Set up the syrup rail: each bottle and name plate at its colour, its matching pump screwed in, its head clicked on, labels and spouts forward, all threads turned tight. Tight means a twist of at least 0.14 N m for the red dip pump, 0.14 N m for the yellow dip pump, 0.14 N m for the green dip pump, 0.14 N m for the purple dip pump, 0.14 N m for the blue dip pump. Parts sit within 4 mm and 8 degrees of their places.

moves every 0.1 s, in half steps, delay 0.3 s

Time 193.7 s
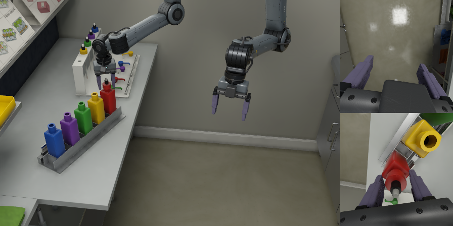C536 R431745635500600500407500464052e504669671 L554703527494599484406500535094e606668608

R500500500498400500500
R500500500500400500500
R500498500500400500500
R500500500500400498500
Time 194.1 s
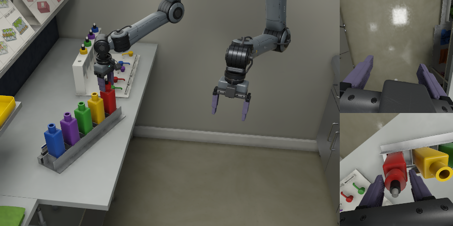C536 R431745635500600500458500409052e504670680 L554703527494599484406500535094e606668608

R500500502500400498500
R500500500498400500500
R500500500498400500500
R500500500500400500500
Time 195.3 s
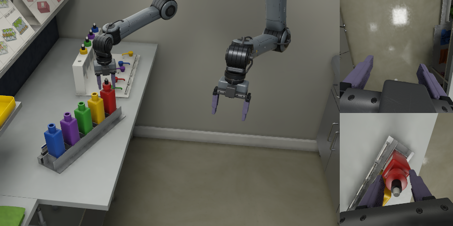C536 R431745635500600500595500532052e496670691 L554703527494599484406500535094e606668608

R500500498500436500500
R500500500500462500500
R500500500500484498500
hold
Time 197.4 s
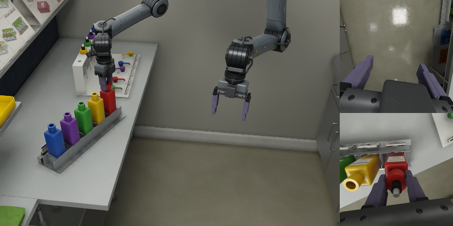C536 R431745635500600500544500590039e486669694 L554703527494599484406500535094e606668608

R502502500500602502500
R500502500500602502500
R500502500500602500500
R500502498500602500500
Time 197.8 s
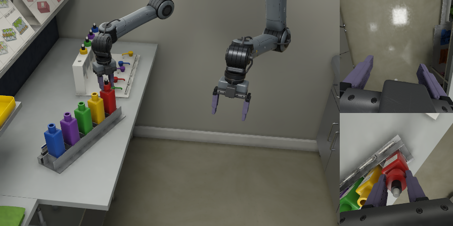C536 R431745635500600500589500546039e493670692 L554703527494599484406500535094e606668608

R500502498500600500500
R500502500498600500500
R500502500498602502500
R500502498500602502500
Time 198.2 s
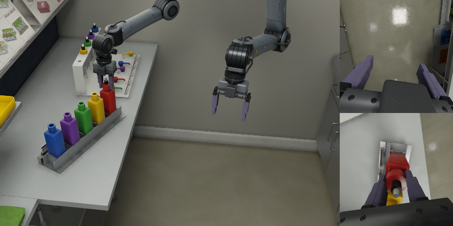C536 R431745635500600501596500470039e499671690 L554703527494599484406500535094e606668608

R500502498500602500500
R500502498498600500500
R500502498498600502500
R500502498500602502500
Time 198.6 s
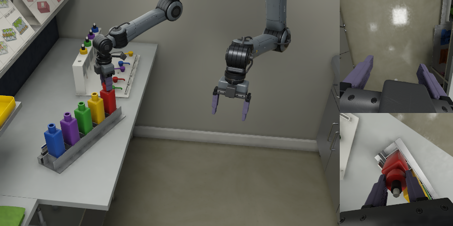C536 R431745635500600501547501412039e502671687 L554703527494599484406500535094e607668608

R498502498500602500500
R498502498498600500500
R498502498500600502500
R498502498500602502500
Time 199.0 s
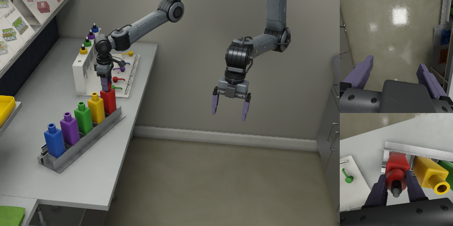C536 R431745635500600501472501404039e504671683 L554703527494599484406500535094e607668608

R498502498500602502500
R498502498500598502500
R498502498500578502500
R498502498500554502500e503494474
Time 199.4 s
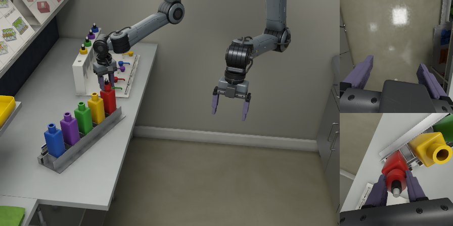C536 R431745635500600501413501451039e504670676 L554703527494599484406500535094e607668608

R498500498500532500500
R498500500
hold
hold
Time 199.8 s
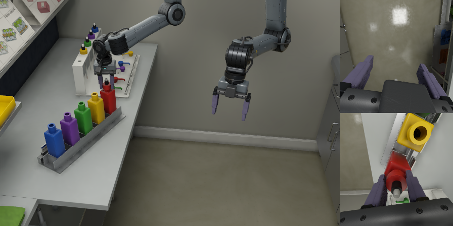C536 R431745635500600501400500499040e504668668 L554703527494598484406500535094e607668608

hold
R498500502500520500500e502502504
R498500502500538500500e502500500
R500500500500554500500e502498496
R500500498500562502500e502500498
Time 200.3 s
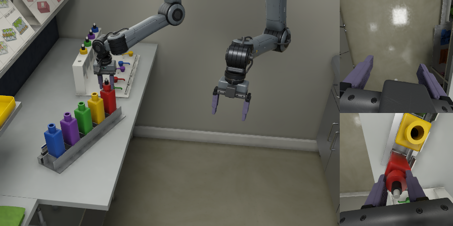C536 R431745635500600500400500503040e504668667 L554703527494599484406500535094e606668608

R500500500500552502500e502502500
R500500500500538500500e500500502
R500500500500522500500
L500500500
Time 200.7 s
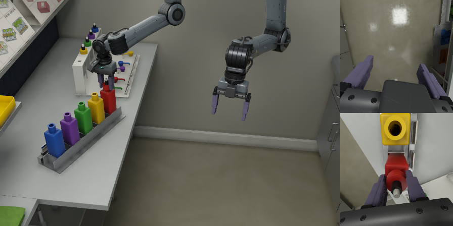C536 R431745635500600500408500540040e504668668 L554703527494599484406500535094e606668608

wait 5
R502502502
hold
hold
R502502502500502500513
hold
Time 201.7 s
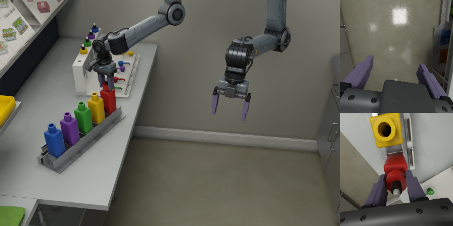C536 R431745635500600500414500551039e504668668 L554703527494598484406500535094e606668608

hold
hold
hold
R498498498
R498484498500492500500
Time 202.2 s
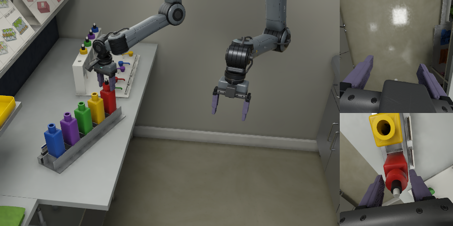C536 R432746635500600500414500551052e505668668 L554703527494599484406500535094e606668608

R498456500500478500500
R498442504500470500500
R496444510500466500500
R489454530500462498506
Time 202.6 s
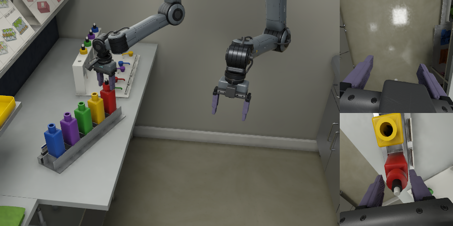C536 R431743635500600500412500547052e504669669 L554703527494599484406500535094e606668608

R475466559500456498500
R464478582500448500500
R458488592500444500500
R456494594500442498500
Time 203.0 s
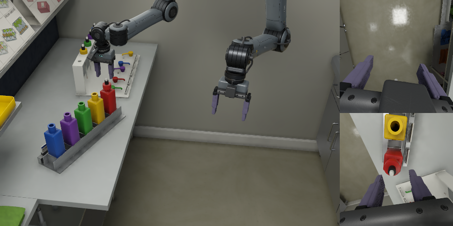C536 R429731640500600501402500521052e497670684 L554703527494599484406500535094e606668608

R454496596500442500500
R454496596500442500500
R454498596500444500500
R450496596500444500500
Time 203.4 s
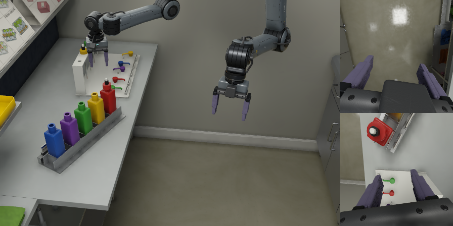C536 R420729660500600500402500478058e499670690 L554703527494599484406500535094e606668608

R452498594500442500500
R454500596502442502500
R454500596502442502500
R454496596500442500500
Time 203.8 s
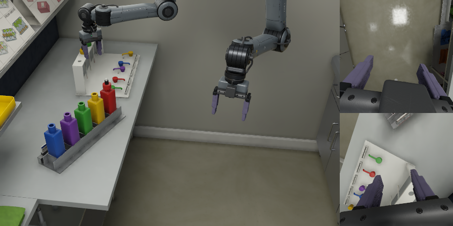C536 R409728681501600500421500439058e498670689 L554703527494599484406500535094e606668608

R454494594500442500500
R456500590500446502500
R460508580500450500500
R471514559502460500500
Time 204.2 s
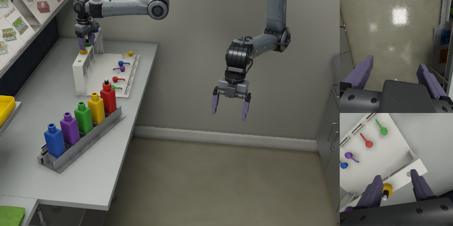C536 R399728702500600500455500411058e489670689 L554703527494599484406500535094e606668608

R484520533502474502500
R495520512500486502500
hold
hold
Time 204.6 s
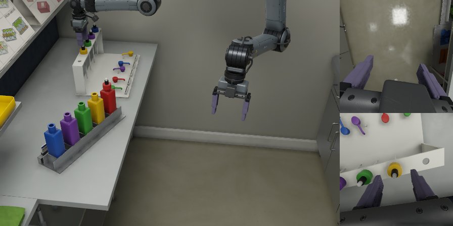C536 R391730717500600500488500401058e479667693 L553703527494599484406500535094e606668608

hold
hold
R498522502502500498500
R498544502
R498550500
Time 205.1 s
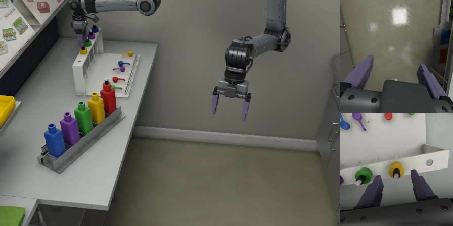C536 R391732718500600500492500400058e478667694 L554703527494599484406500535094e606668608

R500546498
R500534500
R500522500
R500510500
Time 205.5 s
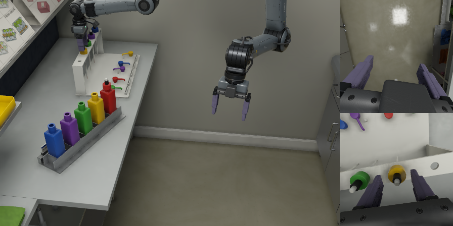C536 R391739718501600501492501400058e476666695 L554703527494599484406500535094e606668608

hold
hold
R500500500500500500460
R500500500500500500460
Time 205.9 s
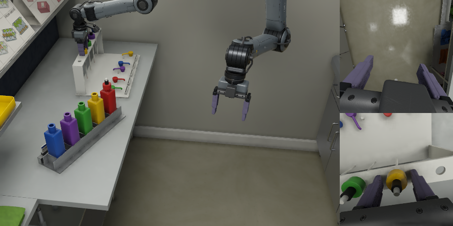C536 R391745718500600501492501400058e475665695 L554703527494599484406500535094e606668608

R500500500500500500460
hold
R500500500500500500460
R500500500500500500460
hold
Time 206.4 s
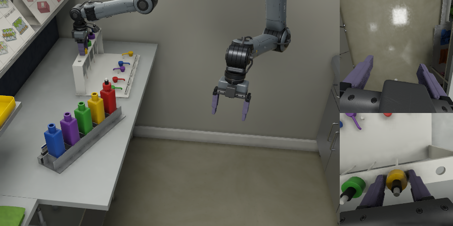C536 R391745718500600501492501400043e475665695 L554703527494599484406500535094e606668608

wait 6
Re494500490
Re491498480
Re487498479
Re485496481
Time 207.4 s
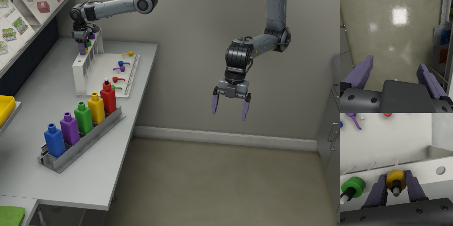C536 R391745718500600501492501400040e475665695 L554703527494599484406500535094e606668608

Re483496483
Re481494481
Re479492483
R500482500500486500500
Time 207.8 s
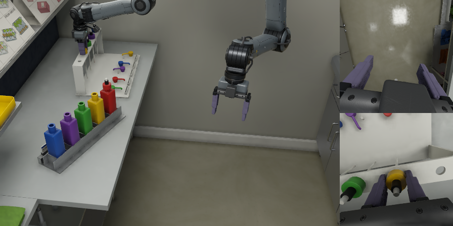C536 R391745718500600500492500400040e472665690 L554703527494599484406500535094e606668608

R498454500500464500500
R500432502500444500500
R500418500500434500500
R508416498502430506500
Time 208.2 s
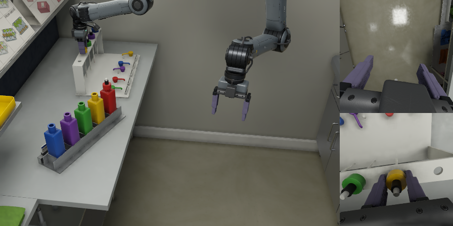C536 R391742718500600501500501400040e470664687 L554703527494598484406500535094e606668608

R516418499503430514500
R524422497505432518500
R528424497507432518500
R528434497509440514500
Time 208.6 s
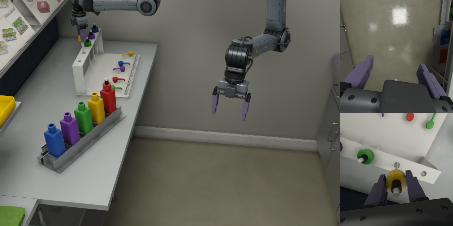C536 R391724718496600502548503412040e478667693 L554703527494599484406500535094e606668608

R522444499510450510500
R517458483508454504500e522504493
R518472459508450500500
R521482435510442498500
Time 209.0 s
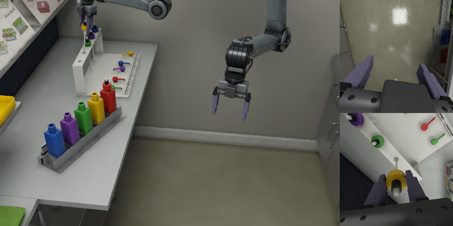C536 R397708717483598502582516445040e491670690 L554703527494599484406500535094e606668608

R524488423512436499500
R524492417512432499500
R524494415512430497500
R524494415512430499500
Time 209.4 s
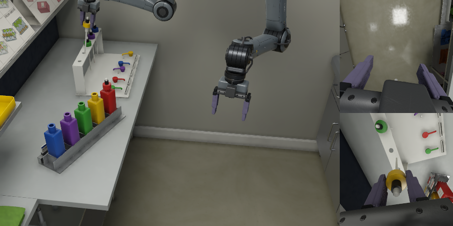C536 R401702707481598502597519484040e497671688 L554703527494599484406500535094e607669608

R524496417512430499500
R524496417512430499500
R522496415512430499500
R524496415512432499500
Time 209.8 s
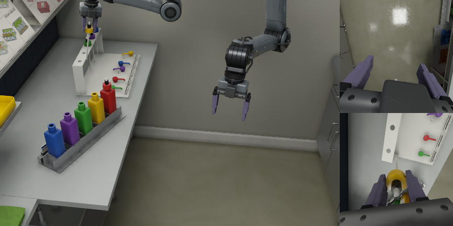C536 R407701688481598502591516538040e504671687 L554703527494599484406500535094e607669608

R524496415512432499500
R524496415512430499500
R524496415512430497500
R524496415512430497500e488500493
